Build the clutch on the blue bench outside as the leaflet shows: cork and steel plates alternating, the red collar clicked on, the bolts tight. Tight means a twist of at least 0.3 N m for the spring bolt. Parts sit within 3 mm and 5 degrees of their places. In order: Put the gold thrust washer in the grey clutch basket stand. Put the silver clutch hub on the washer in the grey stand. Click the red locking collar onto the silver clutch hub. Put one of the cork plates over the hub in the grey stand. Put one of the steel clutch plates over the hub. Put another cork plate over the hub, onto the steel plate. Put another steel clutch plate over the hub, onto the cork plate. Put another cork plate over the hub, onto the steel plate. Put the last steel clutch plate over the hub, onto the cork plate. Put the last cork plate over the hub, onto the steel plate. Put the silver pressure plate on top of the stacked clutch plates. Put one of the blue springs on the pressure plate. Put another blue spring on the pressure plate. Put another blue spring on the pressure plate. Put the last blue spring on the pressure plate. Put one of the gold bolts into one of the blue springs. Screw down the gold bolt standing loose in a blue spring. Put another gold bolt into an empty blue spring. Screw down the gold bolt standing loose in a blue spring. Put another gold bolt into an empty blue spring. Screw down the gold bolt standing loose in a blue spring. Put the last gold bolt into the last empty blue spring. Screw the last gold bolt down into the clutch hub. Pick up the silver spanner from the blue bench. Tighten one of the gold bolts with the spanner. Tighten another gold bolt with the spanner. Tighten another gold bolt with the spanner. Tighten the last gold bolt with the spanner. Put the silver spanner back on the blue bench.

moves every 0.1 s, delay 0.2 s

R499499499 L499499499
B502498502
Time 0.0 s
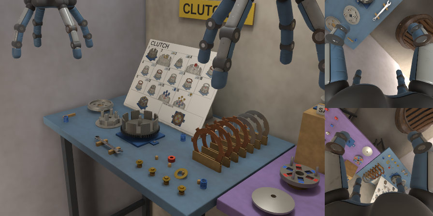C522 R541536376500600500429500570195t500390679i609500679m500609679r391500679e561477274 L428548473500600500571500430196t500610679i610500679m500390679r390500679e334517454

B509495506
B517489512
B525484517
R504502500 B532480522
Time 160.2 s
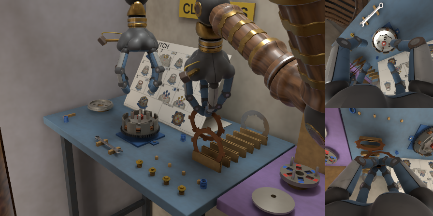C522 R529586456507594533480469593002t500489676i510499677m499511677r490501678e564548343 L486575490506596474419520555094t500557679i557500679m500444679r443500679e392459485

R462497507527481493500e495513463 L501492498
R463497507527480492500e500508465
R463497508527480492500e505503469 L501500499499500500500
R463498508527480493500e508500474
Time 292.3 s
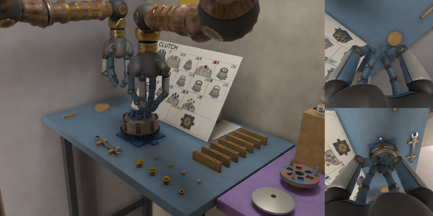C522 R493598491500600500400500507012t500484679i516500679m500516679r484500679e532515394 L462598556500600500420500439026t500523679i523500679m500477679r477500679e391521479

R499498498500451500500
R500498498500452500500
R500499499500452501500e500489506
R500499498500452501500
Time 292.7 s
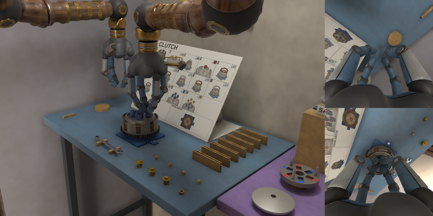C522 R493598491500600500421500438012t500484679i516500679m500516679r484500679e533512395 L462598556500600500420500439026t500523679i523500679m500477679r477500679e391522479

R501498498501452500500e502485508
R500499498500451500500e502473512
R501499499500459500500e501471513
R500504499500479501500
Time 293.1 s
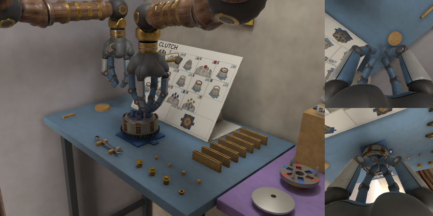C522 R493598491500600500484500401012t500484679i516500679m500516679r484500679e536505398 L462598556500600500420500439026t500523679i523500679m500477679r477500679e391521479

R499506498500502501500
R499504498500526500500e487520494
R500504497500542500500t500499500e486527491
R500504496500548500500i500500499
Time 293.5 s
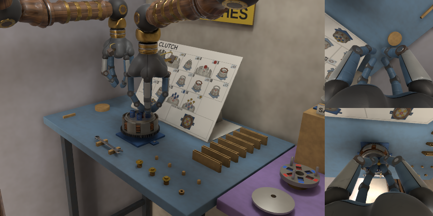C522 R493599491500600500486500401013t500484679i516500679m501517679r484500679e535504398 L462598555500600500420500439026t500523679i523500679m500477679r477500679e391522479

R500503497500549499500r501501500
R500503498500549499500m498499499
R500502498500549500500t500501500m498498499
R500502497500549500500i498501499
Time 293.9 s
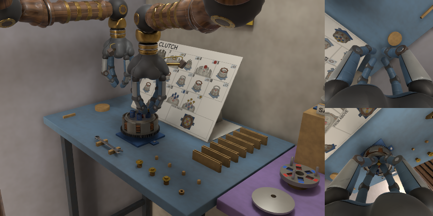C522 R493600491500600500425500434015t500483679i518499679m501518679r483501679e533510396 L462598556500600500420500439026t500523679i523500679m500477679r477500679e391521479

R500502497500549500500e492504500
R500502497500549499500t500501500i497501499m498497499
R500502497500550499500t500502500r502499499
R500502497500551500500
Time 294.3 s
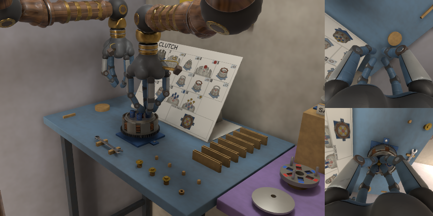C522 R493600491500600501400500501015t500483679i518499679m500518679r483501679e532513395 L462598555500600500420500439026t500523679i523500679m500477679r477500679e391521479

R500502498500551500500i497501499m498496499
R500503498499551500500t500502499
R500503498500551500500r502499499e490503502
R500503497500551499500i496502499m499496498
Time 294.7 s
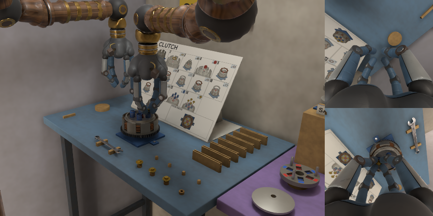C522 R493600491500600500428500569015t500483680i517499679m500517680r483500679e529516393 L462598555500600500420500439026t500523679i523500679m500477679r477500679e391521479

R500502497500551499500t500503498
R500503497500551500500
R500503498500551500500t500503498m499496498r503499498
R500503497500551500500e491502502
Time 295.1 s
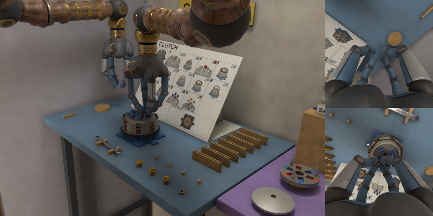C522 R493600491500600500495500600014t500483679i517500679m499517679r483500679e527519392 L462598556500600500420500439026t500523679i523500679m500477679r477500679e391521479

R500503497500552500500i496502498m500496498
R500502497500552499500t500503498r504500498
R500502497500551499500
R500503497500551500500i497501498m500496497
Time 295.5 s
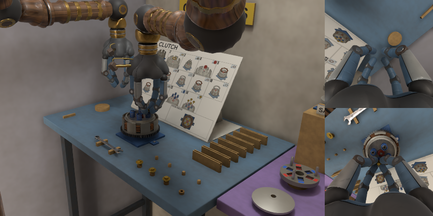C522 R493600491500600500572500569014t500483679i516500679m499517679r483500679e524521392 L462598556500600500420500439026t500523679i523500679m500477679r477500679e391521479

R500503497500551500500t500503499r505500499
R500502497500551500500t500503499m501495497
R500502497500551499500m501495498r505500498e491501501
R500503497500551499500
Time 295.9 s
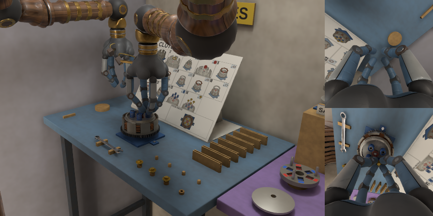C522 R493600491499600500599501511014t500484679i516500679m499517679r483500680e520524390 L462598555500600500420500439026t500523679i523500679m500477679r477500679e391521479

R500503497500551500500
R500503497500551500500r505499498
R500502497500548499500i496500498m500494498
R500498497500530499500
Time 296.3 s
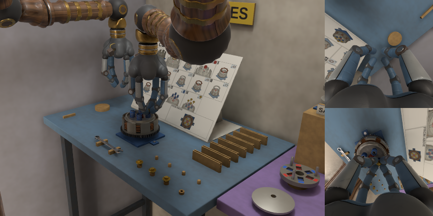C522 R493600491499600500580501440014t500484679i517500679m500517679r483501679e517526389 L462598555500600500420500439026t500523679i523500679m500477679r477500679e391521479

R501494497500511500500
R501494497500503500500m499494497r504498498
Rt500499501i499500500m499498499r500499500
Rt500498501i502500501m500502501r497500501
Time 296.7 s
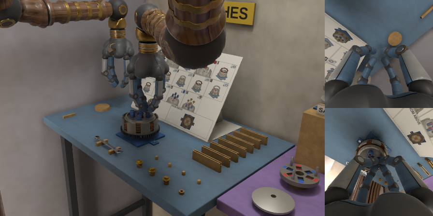C522 R493598491500600500561500421007t500486678i514500677m500512677r487499678e516527388 L462598556500600500420500439026t500523679i523500679m500477679r477500679e391522479

Rm500504501r497501501
R500499499500497500500i502500501
R500499499500479500500m500502501e503491506
R500499498500461500500
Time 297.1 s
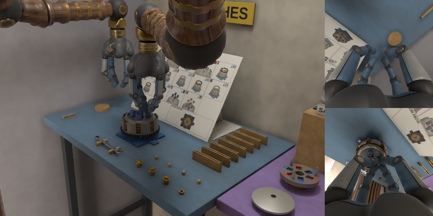C522 R493598491500600500562500422011t500484679i515500678m500515678r484500679e516527389 L462598556500600500420500439026t500523679i523500679m500477679r477500679e391521479

R501499498500453500500
R500499498500451501500
R500499498500451501500
R501499498500451500500e507489507
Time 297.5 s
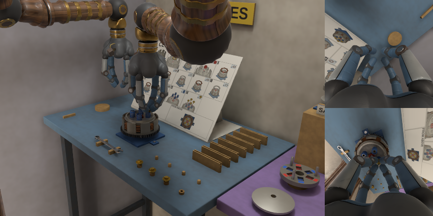C522 R493598491500600499597500476012t500484679i516500679m500516679r484500679e519525390 L462598556500600500420500439026t500523679i523500679m500477679r477500679e391521479

R501499498500451500500
R500498498500451501500
R500498499500451501500
R500498499500451501500
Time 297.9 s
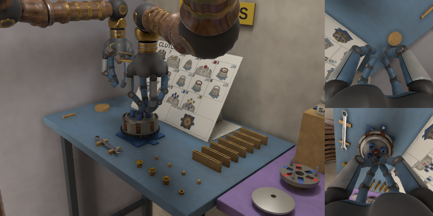C522 R493598491500600499587500549012t500484679i516500679m500516679r484500679e523523391 L462598556500600500420500439026t500523679i523500679m500477679r477500679e391522479

R500499498500451500500e504489507
R500500498500452500500
R501499498500452500500
R500498498500451501500
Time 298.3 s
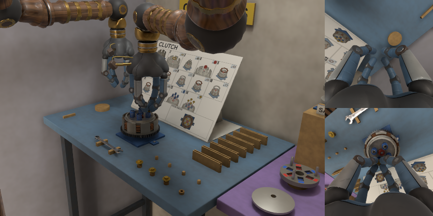C522 R493598491501600500532500595012t500484679i516500679m500516679r484500679e526520392 L462598556500600500420500439026t500523679i523500679m500477679r477500679e391522479

R500499498500451501500
R500499498500451500500e503488507
R500498498500451500500
R500498499500451500500
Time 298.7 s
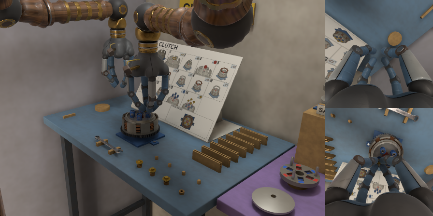C522 R493599491501600500459500591012t500484679i516500679m500516679r484500679e529517393 L462598556500600500420500439026t500523679i523500679m500477679r477500679e391522479

R500499498500451500500
R500498498500451500500
R500499498500451501500
R500499498500451501500e500490507
